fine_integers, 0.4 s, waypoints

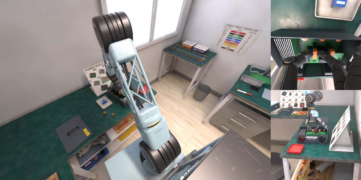R 685 -98 82, 11 -16 -98, 97 23 7, 8, tips 0 -20 175, 30 121 160, 0 12 177, -30 117 163. Camera 7 159 862, 57 -38 -73, -55 -84 0
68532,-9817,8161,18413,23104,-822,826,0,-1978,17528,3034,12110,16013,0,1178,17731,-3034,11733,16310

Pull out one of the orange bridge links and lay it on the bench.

68458,-9767,9755,18425,23127,-908,0,0,-647,16982,3034,10757,16923,0,-822,16831,-3034,10450,17159
